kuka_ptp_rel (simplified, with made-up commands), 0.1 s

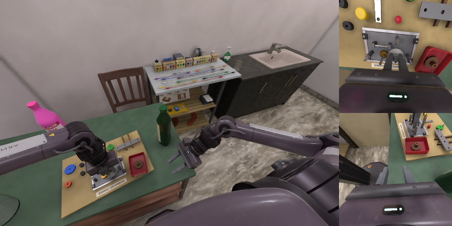R joints -2 70 -25 123 -52 11 29, 320 -131 91, 1 77 -64, 100 -1 0, 40. L joints 87 34 -111 103 -68 -7 163, 430 131 47, 0 0 -100, 9 -100 0, 15. Torso joints 708. Base. Camera 128 -33 668, 62 -27 -73, -40 -92 0

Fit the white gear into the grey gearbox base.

L: GRIP(26.3)
